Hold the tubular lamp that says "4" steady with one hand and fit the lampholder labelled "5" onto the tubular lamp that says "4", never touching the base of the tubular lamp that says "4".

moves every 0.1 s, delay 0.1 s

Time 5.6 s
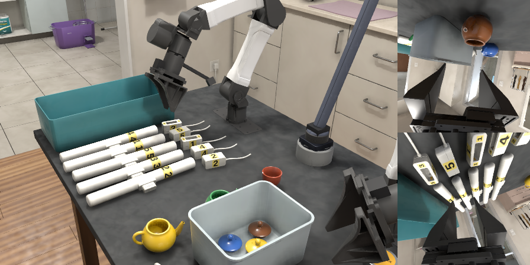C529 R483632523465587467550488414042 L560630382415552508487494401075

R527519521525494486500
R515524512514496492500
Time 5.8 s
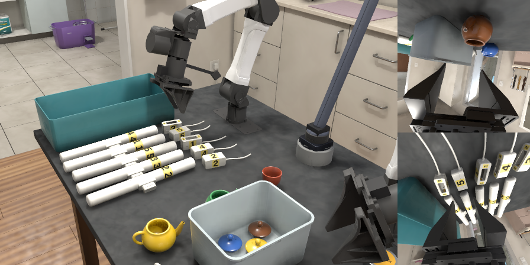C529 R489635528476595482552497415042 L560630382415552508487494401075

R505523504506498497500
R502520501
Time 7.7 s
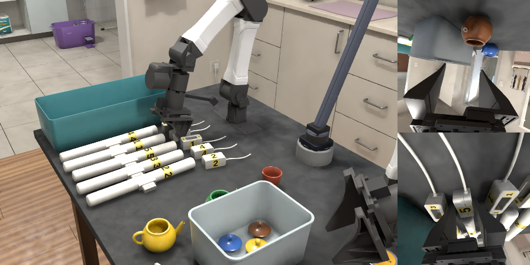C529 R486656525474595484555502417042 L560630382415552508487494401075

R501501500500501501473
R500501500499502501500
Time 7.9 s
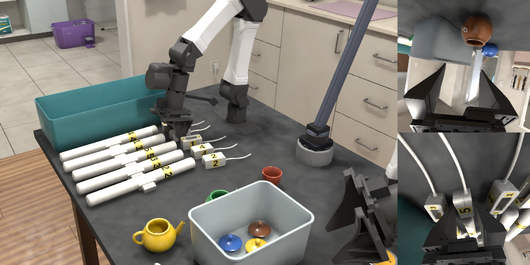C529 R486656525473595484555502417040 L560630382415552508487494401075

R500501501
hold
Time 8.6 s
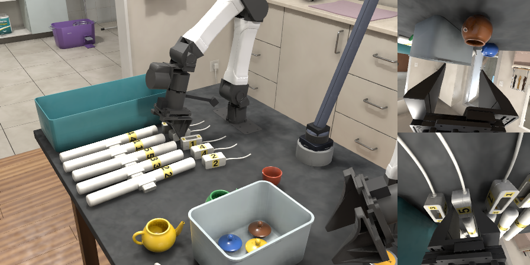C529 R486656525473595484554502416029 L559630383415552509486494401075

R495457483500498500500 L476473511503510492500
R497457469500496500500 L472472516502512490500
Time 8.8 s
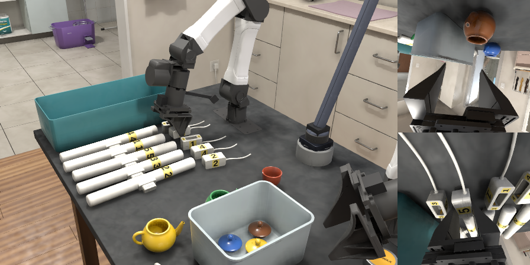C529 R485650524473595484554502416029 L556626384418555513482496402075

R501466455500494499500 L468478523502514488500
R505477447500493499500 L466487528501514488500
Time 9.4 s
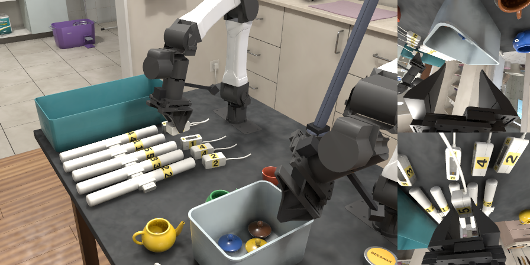C529 R489637496476595480564500423029 L537619399436570532457503410075

R533499446500493500500 L472504541497511493500
R536500448500493500500 L475506541497510494500
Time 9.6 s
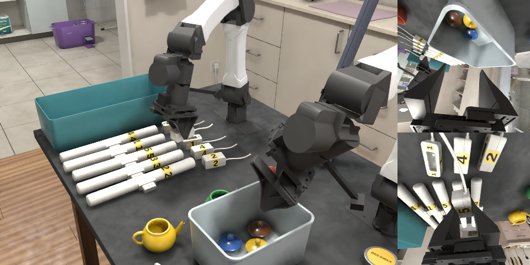C529 R494637485478595479568500426029 L531619407443574536451503413075

R537502453500494500500 L481505538497508495500
R536505458499495500500 L484504534497506497500
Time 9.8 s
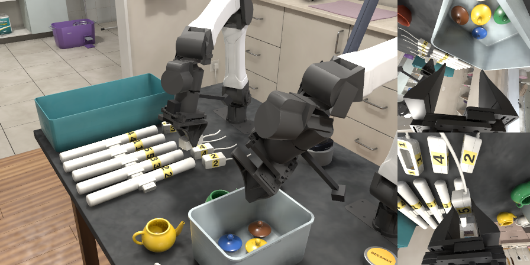C529 R501637475478595478571500430029 L527621415448576538445504416075

R531510467499496500500 L488502528497505498500
R524514476499497500500 L491502522498504499500
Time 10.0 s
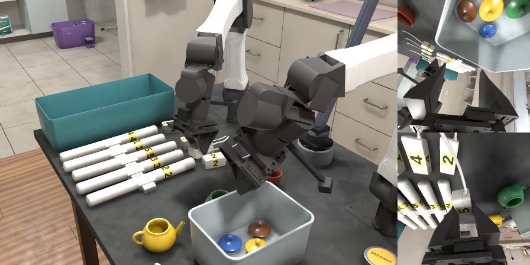C529 R507638468479595476573499432029 L524621421451578538442503418075

R514516487500498500500 L494501515498503499500
R506515495 L495500510
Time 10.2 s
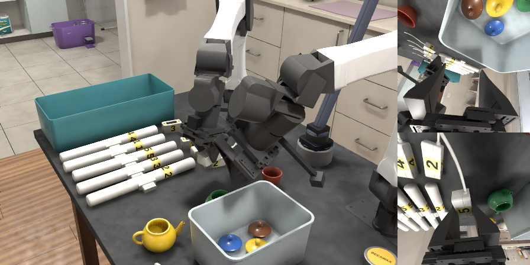C529 R512641464480595476574499433029 L523622425452579539440503420075

R501512500501500500500 L496500506
hold
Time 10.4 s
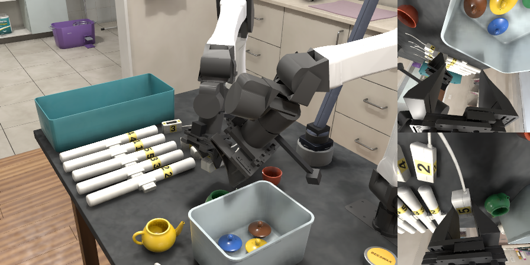C529 R512644463480595475575498434029 L522622426453580538440503420075

R500504499 L498501502
hold
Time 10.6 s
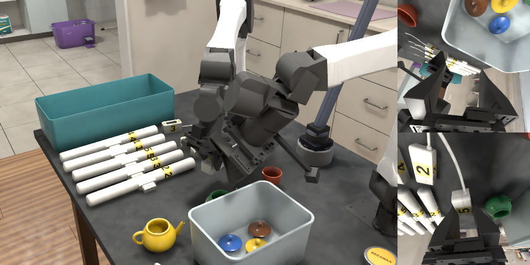C529 R512645463480595476575499434029 L522622427453580538440502420075

hold
hold
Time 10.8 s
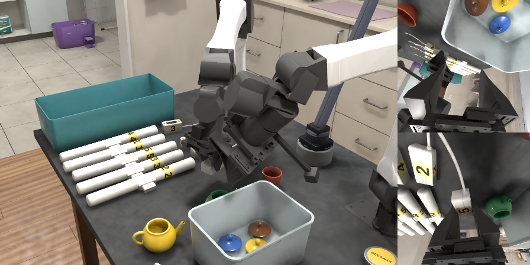C529 R512645463480595476575499434029 L522622427453579538439502420075

R500509496499500501500
R501516494
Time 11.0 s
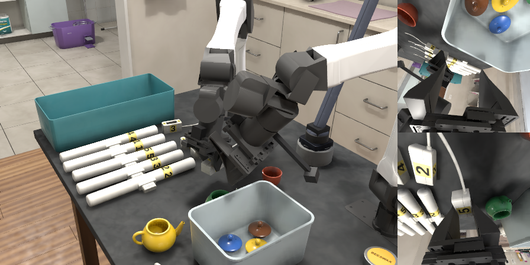C529 R513646463480595476575499434029 L522622427453579538439502420075

R500522494499501500500 L499501501
R500524496
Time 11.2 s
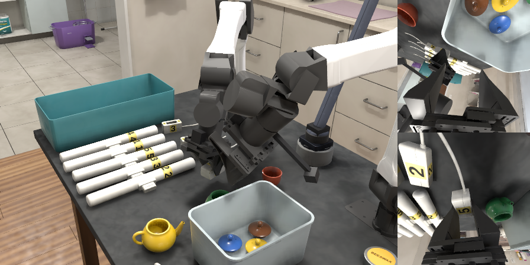C529 R512650462480595475575498433029 L522622427453579538439502420075

R501522498499500500500 L499501500
R502518500
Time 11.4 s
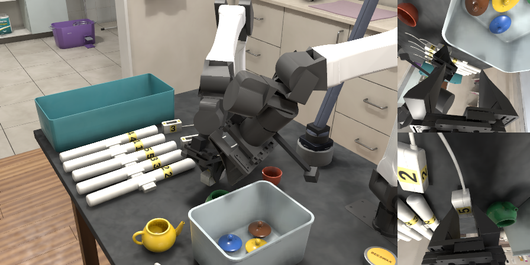C529 R513654461480595475575498433029 L522622427453579538440502420075

R501513500
R501509500
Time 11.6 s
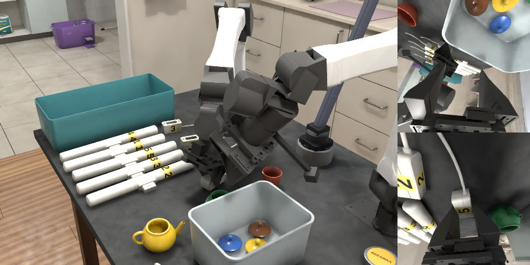C529 R513656461480595474575498433029 L522622427453579538439502420075

hold
hold
R501505500501500500513 L498500500
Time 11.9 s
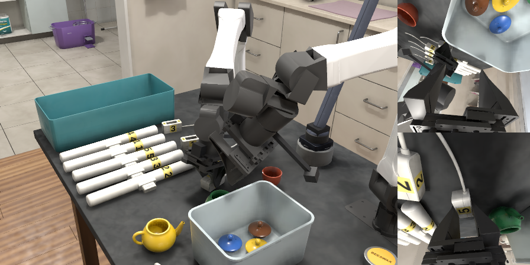C529 R513656461480594474575498433029 L522622427453579538439502420075

R502502501 L497500501
R503487502500500500500 L497504507499500499500
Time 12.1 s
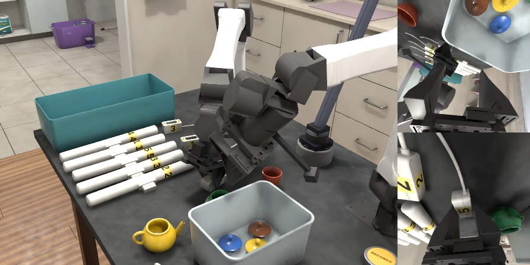C529 R513656461480595474575498433042 L522622427453580538440503420075

R502471505499500501500 L498508514499501499500
R489460516497501503500 L498511522499502499500
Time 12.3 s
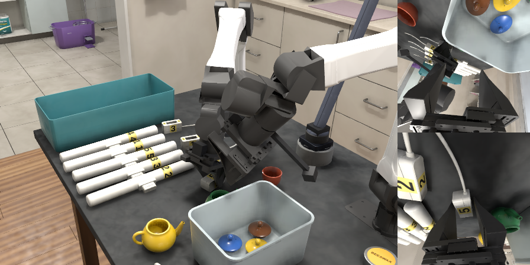C529 R513652463480595475575499434042 L521623430454580538439502421075

R473459528496502505500 L498514527499503498500
R461466535496503507500 L498515532498503498500
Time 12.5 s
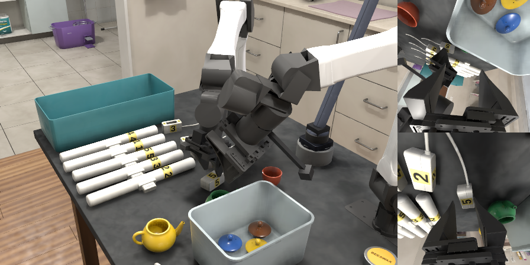C529 R509644467477593473574499433042 L521625435455581538438502422075

R456474537497504508500 L498515534498503499500
R458481541498504509500 L499515534498503499500
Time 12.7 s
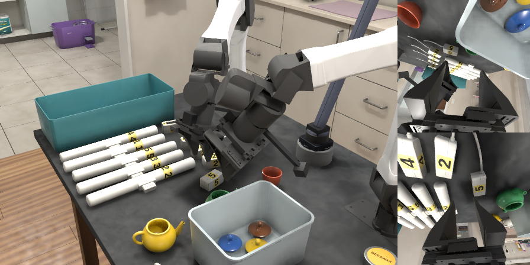C529 R501639474471591471572501431042 L520627441456581538436502423075

R460484545499504510500 L499516534499503500500
R464486549499504510500 L499516532499503500500
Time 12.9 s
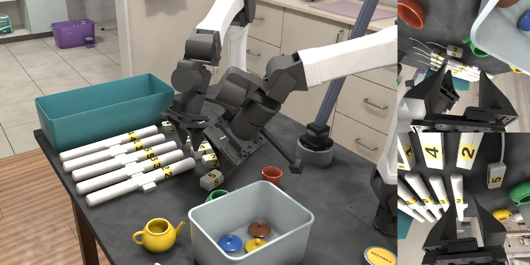C529 R493636482465589472570505429042 L520630447457582538434501425075

R467486550499504511500 L500515529499503499500
R471488552500505511500 L499516525499502499500
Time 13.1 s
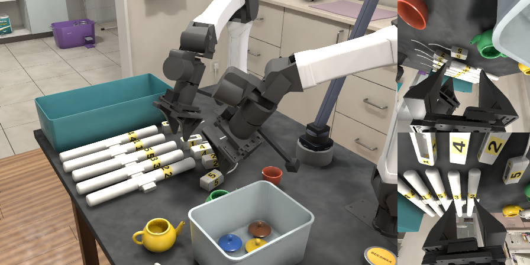C529 R486633492458587472568509427042 L520632453458582539433501426075

R474491552501506511500 L499518521499501500500
R477493555502506512500 L498520515
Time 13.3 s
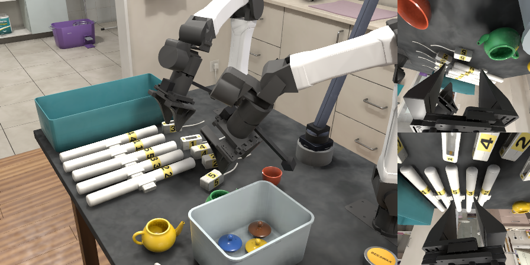C529 R481631501451583474564514425042 L519635457458582539432500426075

R478495559503506512500 L497520511
R481500558504506512500 L497517507
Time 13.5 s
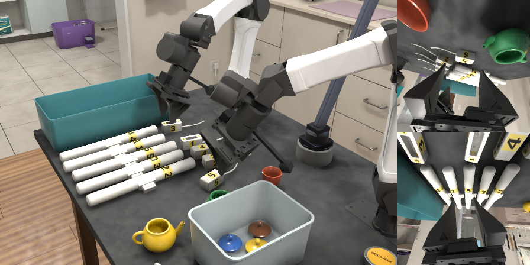C529 R477630512444580478560521423042 L519639459458582539432500427075

R483507550505506510500 L498514504
R486518534504505506500 L499510502
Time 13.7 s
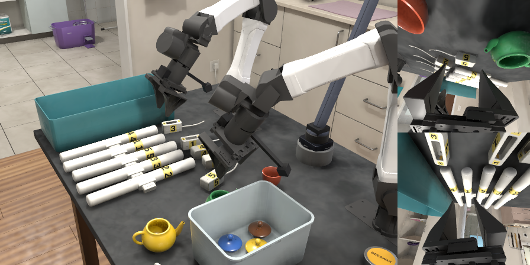C529 R474631523438576483555527421042 L518641460458582539432500427075

R488525520503503503500 L500508501
R491523510 L500506501
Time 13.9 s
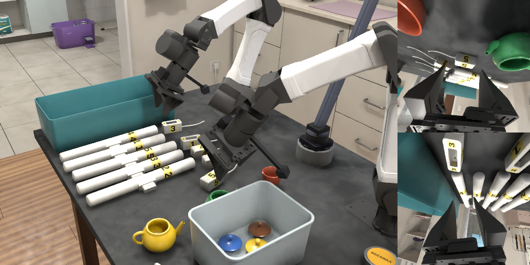C529 R472635527436575486553530420042 L518642460458582539432500427075

R494516504 L500505501
R496509501
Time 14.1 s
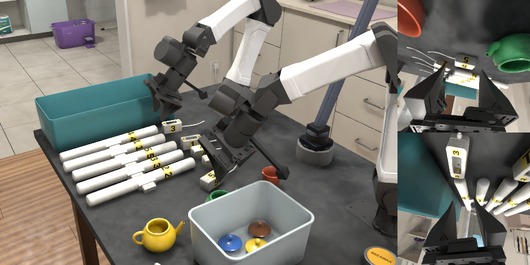C529 R471639528435575486552530420042 L518643461458582539432500427075

R498506501 L501503501
R500504501 L501503500
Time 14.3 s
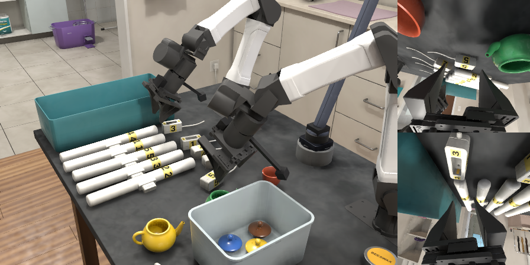C529 R470639528435575486552530420042 L518643461458582539432500427075

hold
hold
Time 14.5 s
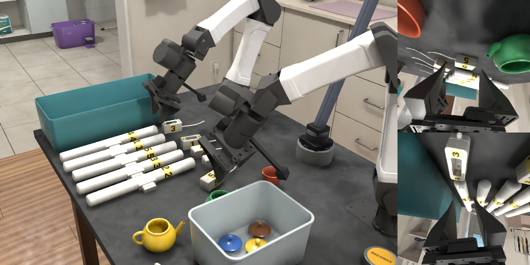C529 R470640528435575486552531420042 L518643461458582539432500427075

hold
R495508499 L492505505499500501500
R490514499 L483507510499499503500
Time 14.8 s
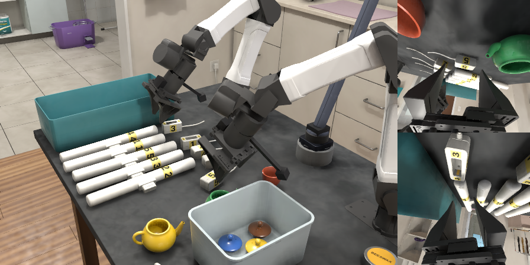C529 R469640528435575486552530420042 L518643461458582539432500427075

R485519498501500499500 L478509513499499505500
R482520498 L478509515499499505500
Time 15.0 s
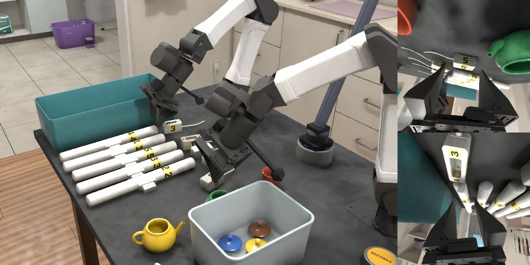C529 R467644527435575486552531420042 L514646463456581538433497426075

R482521498 L480512515499500504500
R484520498 L483516515
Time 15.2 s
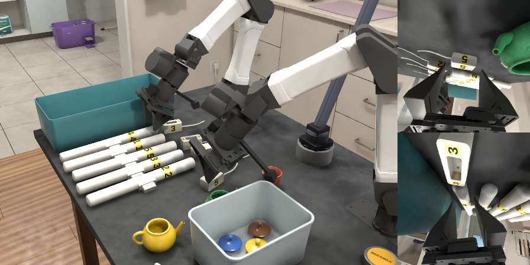C529 R463647527435575487552531420042 L510647466453580537433495426075

R487519499 L487518513
R489516500 L490517510
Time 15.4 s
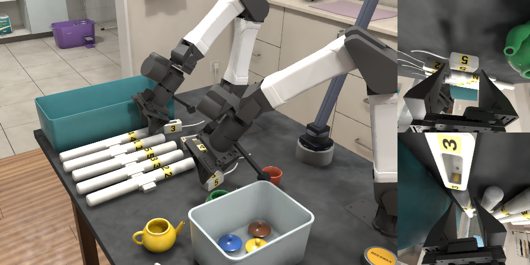C529 R460651526435575487552531420042 L508651468453580537433494426075

R493511501 L493512507
R497507500 L495507504
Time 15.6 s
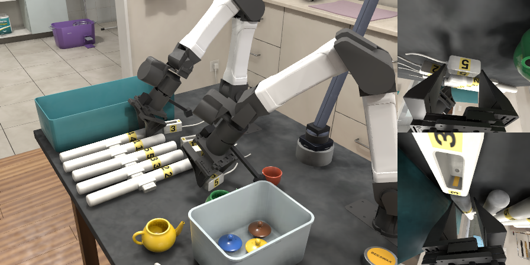C529 R459653526435575487552531420042 L507654470453580537433495426075

R499505500
hold
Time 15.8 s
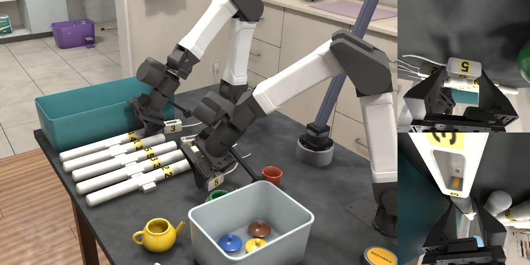C529 R459653526435575487552531420042 L506654470453580537433495426075

L498501502
hold
R499505501500500500473 L498500501500500501470
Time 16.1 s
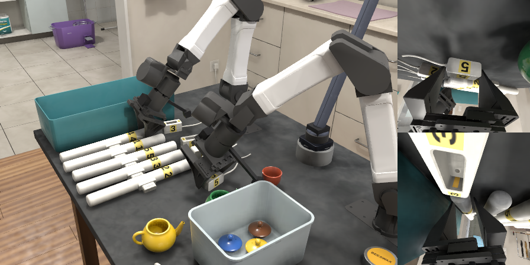C529 R459653526435575487552531420042 L506655470453580537433495426075

R499505502 L498499502
R500506503501501500500 L498499503
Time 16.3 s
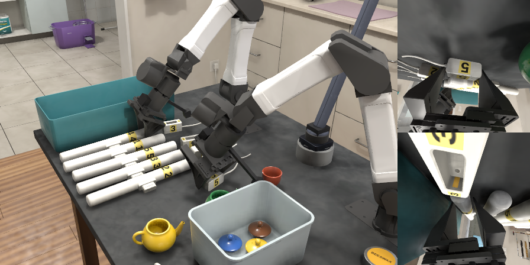C529 R458653526435574486552531420029 L506654470453580537433494426061

hold
R501506503
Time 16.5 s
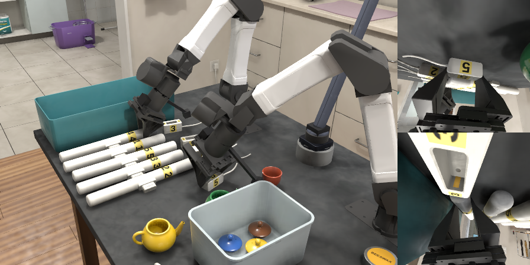C529 R458652526434574487551532420029 L506654470453580537432494427059

hold
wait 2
R498482500497499504500 L497483502
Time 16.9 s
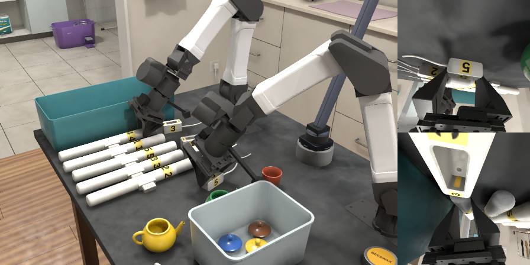C529 R458652527434574487551532420029 L506654470453580537432494427059

R494458496494497509500 L496468501500498502500
R495437488492491514500 L492458494498492509500
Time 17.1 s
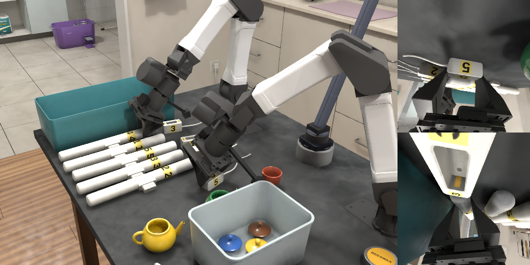C529 R458650527433573486551531420029 L506652471453580537432494427059

R496430476491485518500 L488458487496484515500
R500439460493477518500 L484466481496476521500
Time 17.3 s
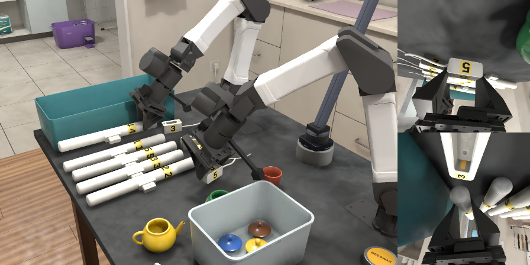C529 R458639525429567478554532422029 L504645469446578532438489423059

R506455443496470516500 L482475477497471525500
R512472433499466513500 L485480474499469527500
